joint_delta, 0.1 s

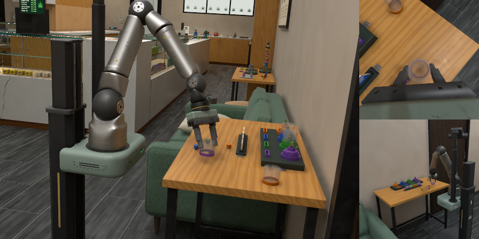R joints 101 -25 102 138 16 20 -144, 424 -6 66, 31 -29 -91, -69 -72 0, 54. Torso joints 440. Base. Camera 588 -1315 488, -20 95 -25, 97 22 6

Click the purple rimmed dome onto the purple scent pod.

R556468541409528562479490 B500500500
